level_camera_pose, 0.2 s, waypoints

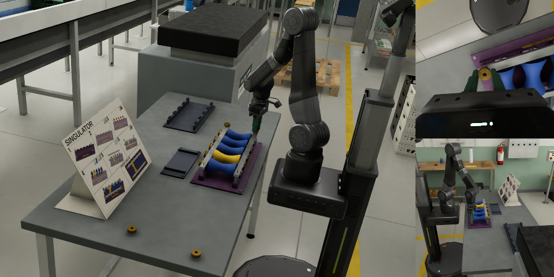R 300 824 1815, 0 100 0, -50 0 -87, 29. Base. Camera 916, 4 44 90, 100 -9 0
R575706704500600500450500413029 B500500500

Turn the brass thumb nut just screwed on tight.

R575706704500600500443500418044
